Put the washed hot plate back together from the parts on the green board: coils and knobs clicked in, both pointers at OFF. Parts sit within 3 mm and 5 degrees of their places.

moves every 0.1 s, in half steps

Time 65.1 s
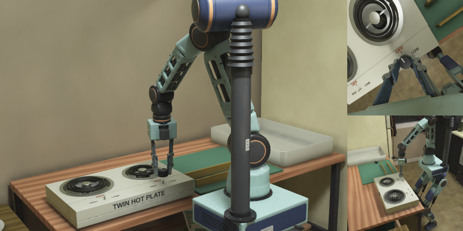C514 R486657671498600506597500523035e526530611

R500532500
R501522498
R500516500
R500514500
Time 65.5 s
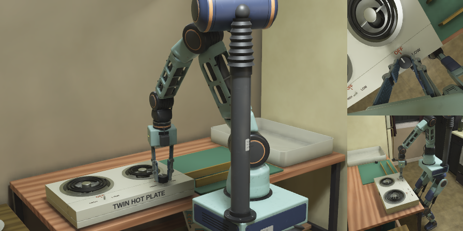C514 R486662671498600506597500523035e521532612

R500510500
hold
hold
hold
R500506500
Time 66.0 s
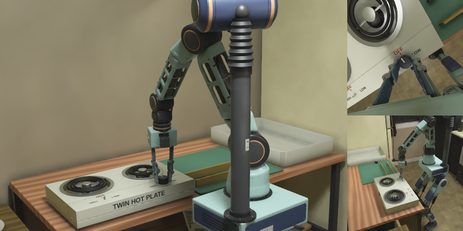C514 R486663671498600506597500523035e520532612

R500516500
R500520500
R500524500e475512499
R500528500e472512500
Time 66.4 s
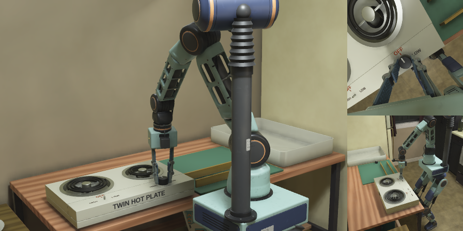C514 R486664671498600506597501522035e519533612

R500532500e476512505
R498532499
R498532499
hold
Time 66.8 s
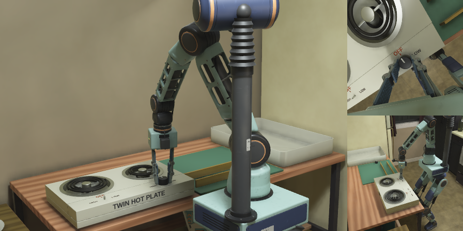C514 R486664671498600506598501522035e518533612

hold
hold
hold
R498520499
R500512500
